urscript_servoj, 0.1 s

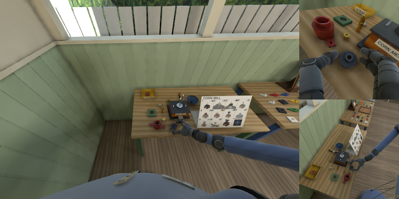R joints 41 65 -93 123 8 -23 134, 589 -168 797, 59 56 -59, 76 -64 15, 64, tips 0 -44 177, 15 42 178, -15 42 178. Torso joints 800. Base. Camera 133 0 1614, 67 8 -74, 11 -99 -1
servoj([0.7084, 1.1400, -1.6313, 2.1458, 0.1341, -0.4093, 2.3340])
rq_move(148)
set_thumb([0.000, -0.044, 0.177])
set_index([0.015, 0.042, 0.178])
set_middle([-0.015, 0.042, 0.178])
set_torso([0.800])
set_base([0.000, 0.000, 0.0000])

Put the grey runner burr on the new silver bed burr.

servoj([0.6971, 1.1327, -1.6321, 2.1309, 0.1458, -0.4017, 2.3241])
rq_move(149)
set_middle([-0.015, 0.043, 0.178])
set_base([0.000, 0.000, 0.0003])
